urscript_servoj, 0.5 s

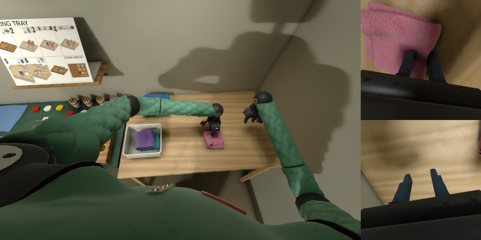R joints 18 29 -24 100 30 -104 5, 716 -309 914, 3 -7 -100, -34 94 -7, 39. L joints 51 17 -89 83 66 -75 2, 640 -94 801, -19 -8 -98, 89 40 -20, 29. Torso joints 932. Base. Camera 133 13 1678, 53 13 -84, 23 -97 0
servoj([0.3146, 0.5046, -0.4105, 1.7470, 0.5163, -1.8184, 0.0907]) # right
rq_move(164) # right
servoj([0.8971, 0.2988, -1.5596, 1.4539, 1.1433, -1.3112, 0.0291]) # left
rq_move(187) # left
set_torso([0.932])
set_base([0.000, 0.000, 0.0000])

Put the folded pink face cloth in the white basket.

servoj([0.8935, 0.2982, -1.5624, 1.4604, 1.1363, -1.3113, 0.0380]) # left
rq_move(207) # left
set_base([0.000, 0.000, -0.0003])
